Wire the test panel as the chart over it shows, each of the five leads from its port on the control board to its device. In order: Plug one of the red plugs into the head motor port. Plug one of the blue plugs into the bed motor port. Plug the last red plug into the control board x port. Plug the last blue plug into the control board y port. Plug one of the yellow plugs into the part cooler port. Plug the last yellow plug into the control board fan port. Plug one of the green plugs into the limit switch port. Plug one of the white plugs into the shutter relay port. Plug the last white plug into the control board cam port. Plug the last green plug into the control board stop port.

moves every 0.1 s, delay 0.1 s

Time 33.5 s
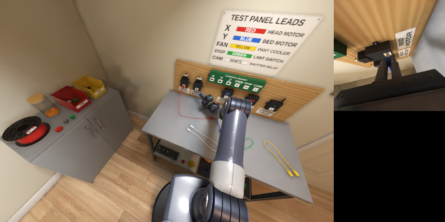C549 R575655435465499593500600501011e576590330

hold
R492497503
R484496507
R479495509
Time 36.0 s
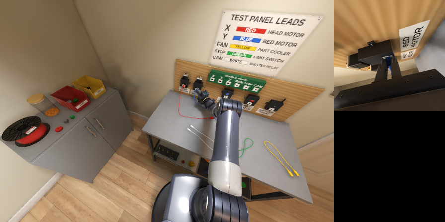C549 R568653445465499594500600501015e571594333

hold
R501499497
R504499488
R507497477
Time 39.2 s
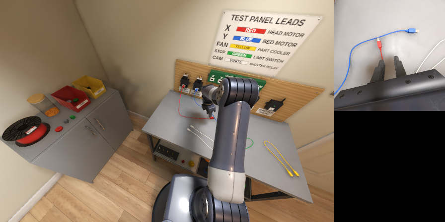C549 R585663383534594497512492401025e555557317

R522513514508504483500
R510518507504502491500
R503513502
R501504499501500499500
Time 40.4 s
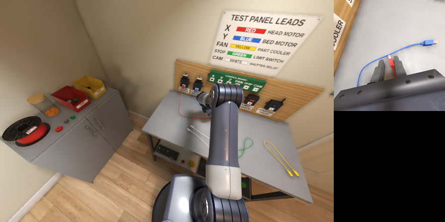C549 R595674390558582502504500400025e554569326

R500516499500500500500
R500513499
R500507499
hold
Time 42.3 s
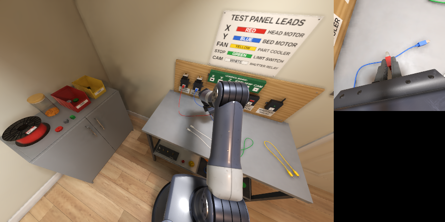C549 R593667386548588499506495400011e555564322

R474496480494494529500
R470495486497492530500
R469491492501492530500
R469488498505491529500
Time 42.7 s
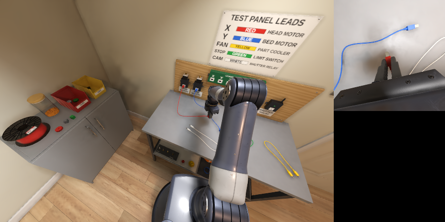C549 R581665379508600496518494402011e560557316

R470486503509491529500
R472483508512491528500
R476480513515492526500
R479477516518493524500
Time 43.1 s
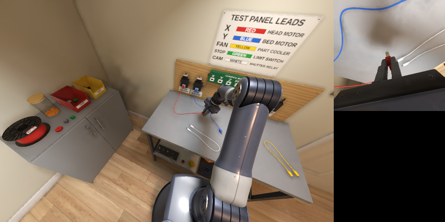C549 R569658382468594509529518406011e565554312

R485475520521494522500
R490472523524496521500
R497472525525498518500
R503471526527500516500
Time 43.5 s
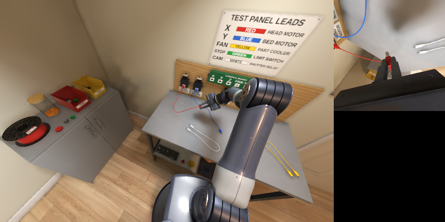C549 R563647391440573532525556421011e570554310

R511471527528502514500
R517471527529504512500
R524472526529507509500
R531475524528510506500
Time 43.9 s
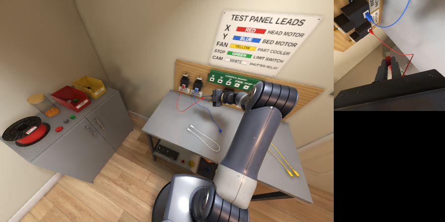C549 R569635403431542559510586450011e577557310

R540476524528513504500
R544479524527514503500
R543484525521513501500
R539488525516511500500
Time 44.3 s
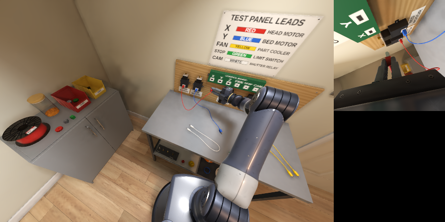C549 R586626413442511581500599487011e584563311

R529492524510508500500
R519496521505505500500
R508498512
hold
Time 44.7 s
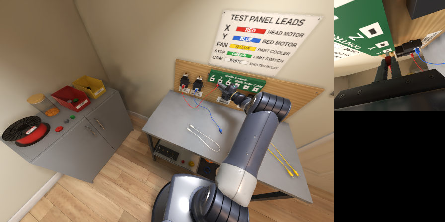C549 R598623423451500587500600500011e588572315

hold
hold
hold
hold
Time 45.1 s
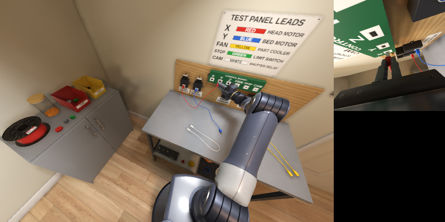C549 R598623423451500587500600500011e589572315

R499500500
hold
hold
hold
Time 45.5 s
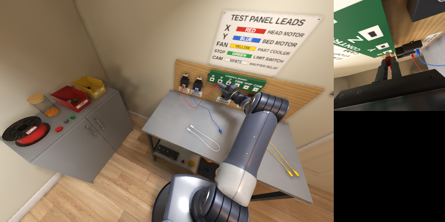C549 R598623423451500587500600500011e588573315

R494498501
R488498504
R482498507
R482497508501500500500
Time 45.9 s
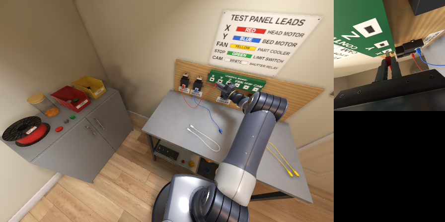C549 R594623425451500587500600500011e587572316

R482496507
R484497507
R490497506
R497498505
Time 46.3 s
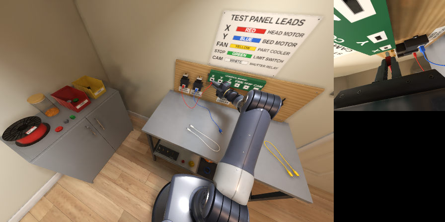C549 R587622429451500587500600500011e583571318

R502499504
R503499505
R503499505
R502499505
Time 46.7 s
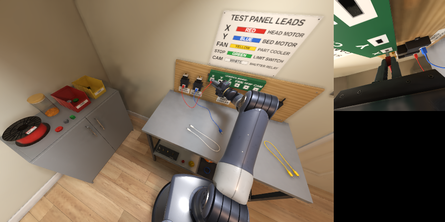C549 R588622431451500587500600500011e583573319

R503499506
R504499507
R504499509
R504499510
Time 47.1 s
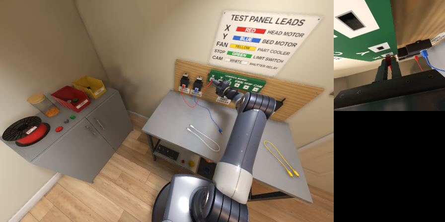C549 R589622434450500587500600500011e584576321

R504499509
R502499504
R500499501
R499499498
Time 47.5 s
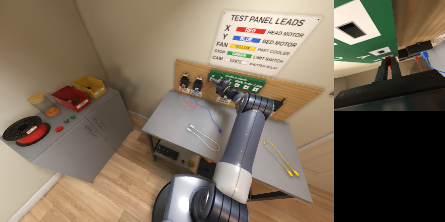C549 R590622436450500587500600500011e584578322

R499499497
hold
hold
R499499497500500500514
hold
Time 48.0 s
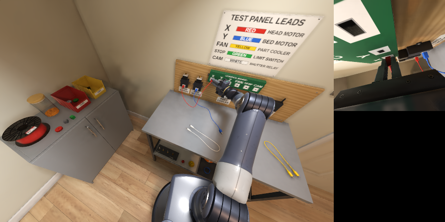C549 R589622435451500587500600501011e584577321

hold
hold
R503498494
R509498484
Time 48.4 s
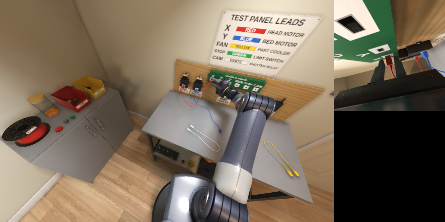C549 R589622435451500587500600500025e583576321

R510491473500499500500
R505482467499499500500
R493479464494496503500
R478486463486490508500
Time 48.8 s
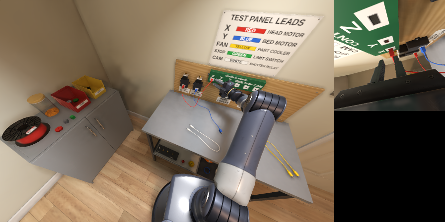C549 R592618425451500587500600500025e585569315

R470498467480487510500
R470509472476486510500
R472518476474487510500
R476522479473489509500
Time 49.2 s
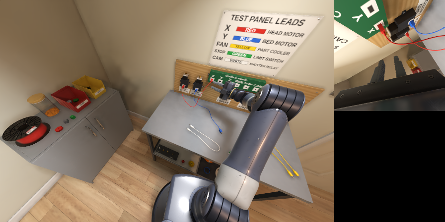C549 R581617411437514576489596473025e582559308

R479524481473491507500
R482525481472493505500
R485526480471494504500
R489525480471496502500
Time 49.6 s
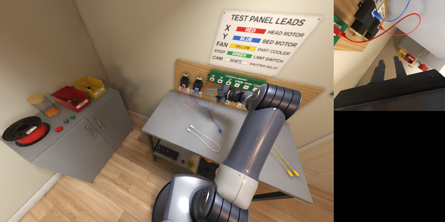C549 R572627403425533557484575436025e580559310

R492524480471498500500
R494523478471499499500
R497523478471500498500
R501522479471502496500
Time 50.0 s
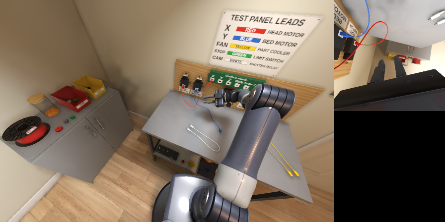C549 R568638394422552536485540409025e579561312

R503521478471503494500
R505520479472505493500
R507519478473506491500
R509517479474507490500
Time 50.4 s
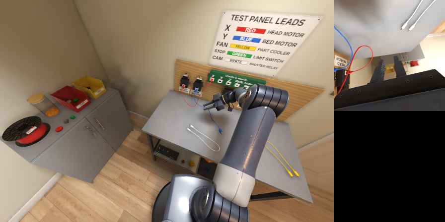C549 R569648385428568513481499402025e578563314

R511515479474508488500
R513515480475509487500
R515512481476509486500
R516510482478510484500
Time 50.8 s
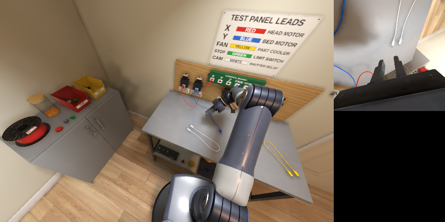C549 R574655377440580492467466412025e577564316

R517509482479511483500
R519507483480512482500
R520506485481512481500
R520505486483512480500
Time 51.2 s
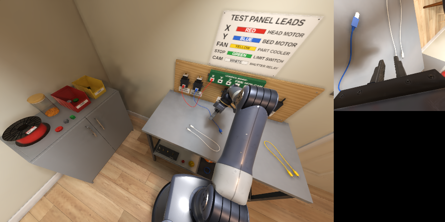C549 R581659369457586474443452433025e576566318

R521503487484513479500
R522502487485513478500
R522502488487513478500
R522502490489513477500
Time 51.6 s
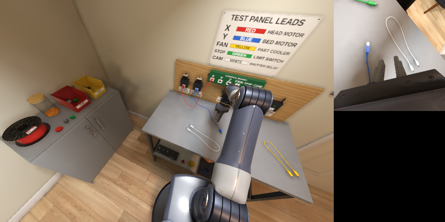C549 R590661364477588458419459459025e575568320

R521504492490513476500
R521507493491513476500
R518511494493510479500
R513516495496506485500
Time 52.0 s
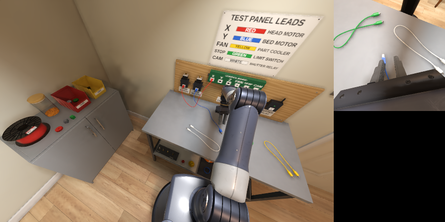C549 R600664360498584446403486482025e574572323

R506515497498504492500
R502507498
hold
R500499499
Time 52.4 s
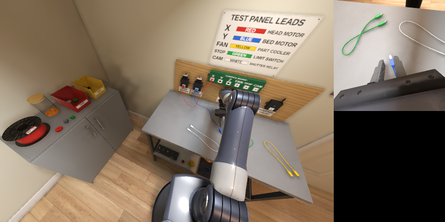C549 R603669359506582443401500490025e574576325

hold
R500506499
R500518499
R500525498501500499500
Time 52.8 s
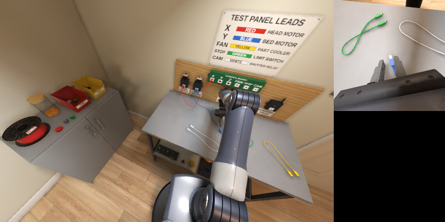C549 R603670359506582443401500489025e574577325

R500524498
R500518498
R500516499
R500511499
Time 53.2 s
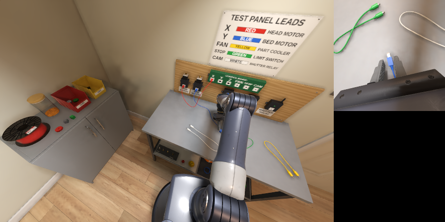C549 R603680358507582443401501489025e575582328

hold
hold
R500500499500500500474
hold
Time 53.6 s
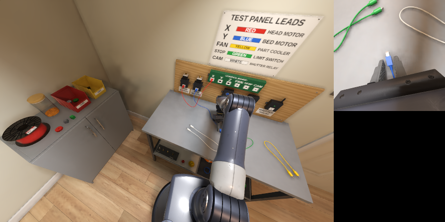C549 R603683358507582443401501489025e575584328

hold
hold
hold
hold
R500486500
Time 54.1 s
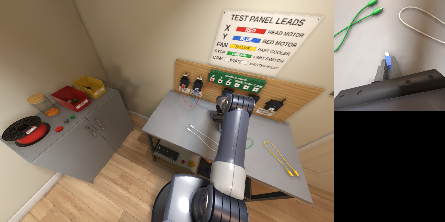C549 R603683358506582443401500489011e575584328

R500471500501499501500
R496462500502497506500
R491463499502494512500
R485474501505491518500
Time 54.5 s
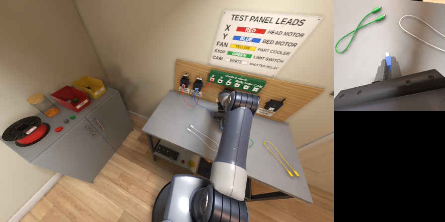C549 R603673359505583445401497487011e574577325

R482488503507489523500
R481495505509488525500
R480497506511487525500
R480496507513487524500
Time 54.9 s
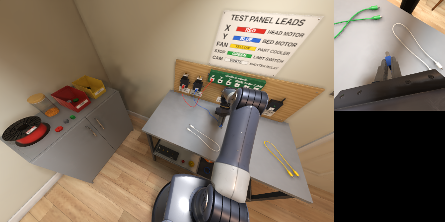C549 R596666360487587452410470470011e575571321

R481495508514488523500
R483493510516488521500
R483492511517488520500
R484491511518488519500
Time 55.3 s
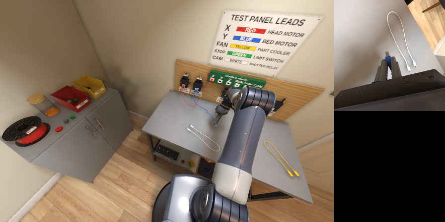C549 R587664364465588467432452445011e577568319

R484490513520488519500
R486488514521489517500
R487487514523490516500
R489486515524490515500
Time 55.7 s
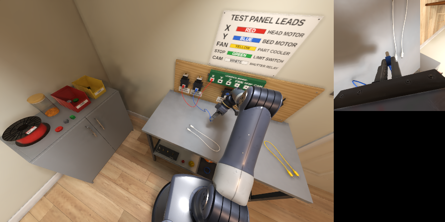C549 R581660370447583484457457421011e579566316

R490485516524491514500
R492484517526492513500
R494484517526493511500
R496482518528493509500
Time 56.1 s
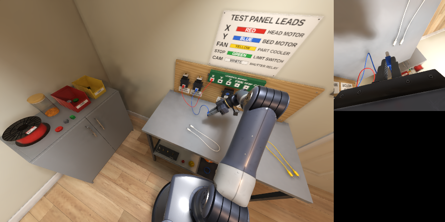C549 R576654378432573504476482405011e581565314

R498482518528495507500
R501481518529497506500
R503481518529497505500
R506481518529498503500
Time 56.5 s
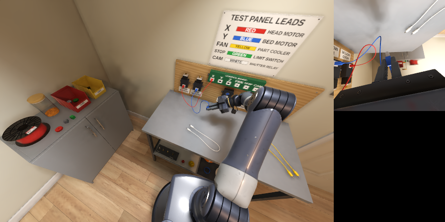C549 R576646386423559526484522404011e584564312

R508481518529500502500
R511480517530502500500
R514481516529503498500
R517481516529505497500
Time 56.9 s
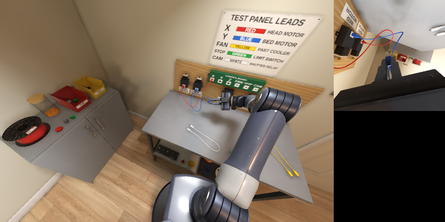C549 R579638394422541548484560422011e586564310

R519482516528506496500
R523482514528508494500
R526483513527510492500
R529485514525511491500
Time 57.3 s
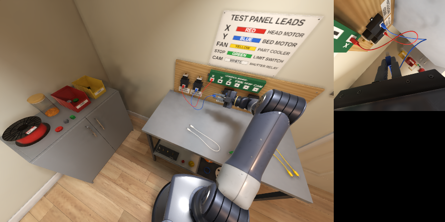C549 R588630401430522568485588456011e589565309

R532485515524512490500
R535487519521512490500
R533490523517511491500
R526494523511508494500
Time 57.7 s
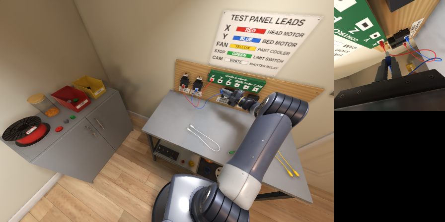C549 R602625409444505583495599491011e593568309

R516496520505505497500
R507497512
hold
hold
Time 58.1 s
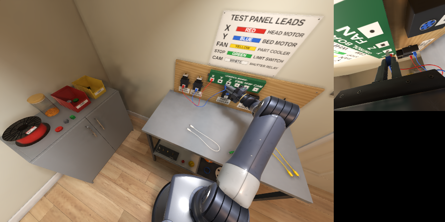C549 R610623417451500587501600501011e595574312

hold
R500499499
hold
R497499500
R489498504
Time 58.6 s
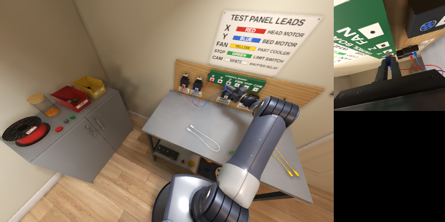C549 R610623417451500587501600501011e595574312

R481497509
R477497511501500499500
R479497510
R487498508
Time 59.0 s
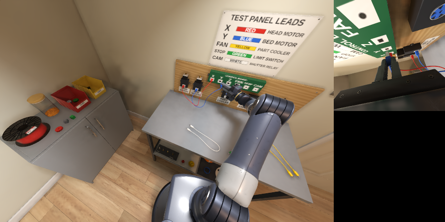C549 R602622421451499587502600502011e592573314

R496498507
R501499505
R502499504
R503499505
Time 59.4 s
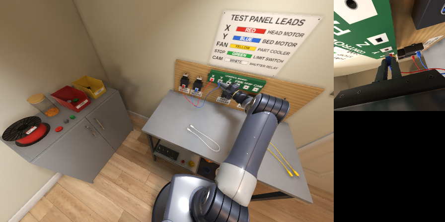C549 R601622424451499587502600502011e590574315

R503499505
R503499506
R504499508
R505499510
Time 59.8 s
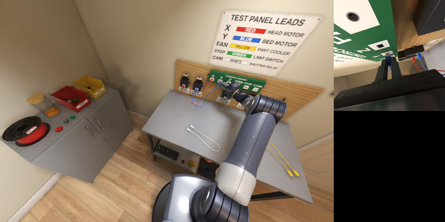C549 R602622427451500587502600501011e590576317

R505499510
R504499509
R502499505
R500499501
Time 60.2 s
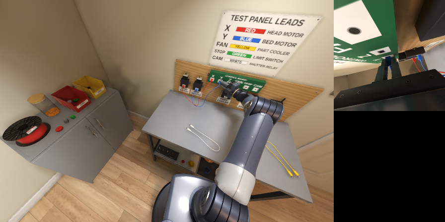C549 R603622429450499587502600502011e592580318

R499499498
hold
R499499498
hold
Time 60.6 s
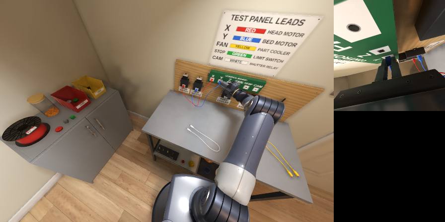C549 R603622428451499587502600502011e591578317

hold
hold
R499499498500500500514
hold
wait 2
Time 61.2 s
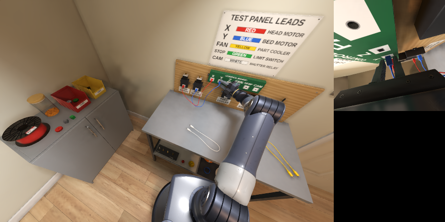C549 R602622428451499587501600501025e590578317

hold
R504499492
R510497481
R511489471
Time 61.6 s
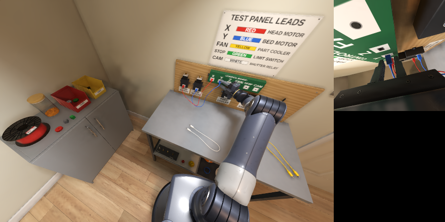C549 R604622426451499587502600501025e591577317

R506478466499499500500
R502477458493497501500
R499483451485495503500
R501499453478494504500
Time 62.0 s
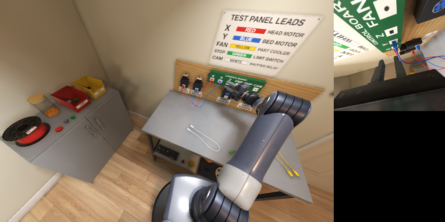C549 R606615410449505586500600494025e592565308

R506517461474494504500
R513529468471496504500
R517532468470499503500
R521533467470502502500
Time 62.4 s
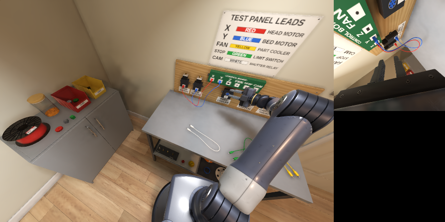C549 R610622394443533575495590457025e592558299

R523533466470504502500
R526532465470506501500
R528530464471507500500
R530528463472509499500
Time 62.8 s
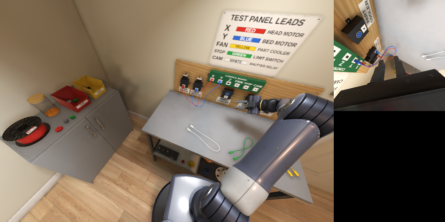C549 R620637379447561558487562423025e596558296

R531527462473511497500
R532525460473513496500
R533523459474514496500
R535520458475514495500
